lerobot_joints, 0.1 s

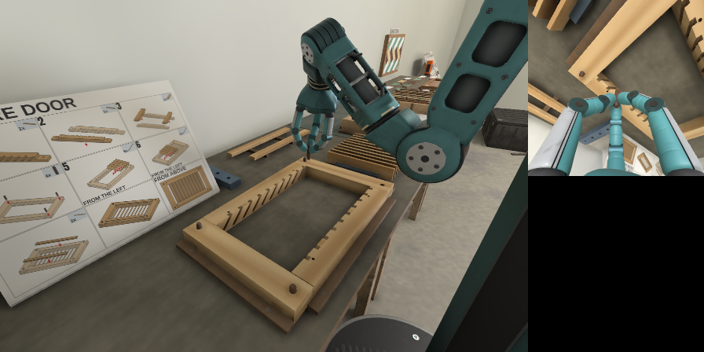R joints 32 5 129 -37 -109 -126, 326 -217 111, 12 -1 -99, 23 97 1, 4, tips 0 -9 152, 10 6 152, -10 6 152. Torso joints 710. Base. Camera 337 394 357, 15 -86 -48, -99 -16 -2
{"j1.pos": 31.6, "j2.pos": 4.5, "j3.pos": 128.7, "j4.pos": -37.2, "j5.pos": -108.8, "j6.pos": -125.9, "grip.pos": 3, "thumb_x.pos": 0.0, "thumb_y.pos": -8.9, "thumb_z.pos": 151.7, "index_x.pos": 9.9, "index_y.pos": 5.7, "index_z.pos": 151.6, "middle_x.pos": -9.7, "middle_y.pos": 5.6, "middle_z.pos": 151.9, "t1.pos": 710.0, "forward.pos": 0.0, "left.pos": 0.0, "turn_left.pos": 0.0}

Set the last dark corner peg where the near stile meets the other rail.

{"j1.pos": 35.1, "j2.pos": -1.9, "j3.pos": 135.6, "j4.pos": -39.9, "j5.pos": -111.7, "j6.pos": -126.6, "grip.pos": 0, "thumb_x.pos": 0.0, "thumb_y.pos": 1.7, "thumb_z.pos": 146.0, "index_x.pos": -4.6, "index_y.pos": -2.7, "index_z.pos": 142.7, "middle_x.pos": 4.9, "middle_y.pos": -2.9, "middle_z.pos": 143.1, "t1.pos": 710.0, "forward.pos": 0.2, "left.pos": 0.0, "turn_left.pos": 0.0}
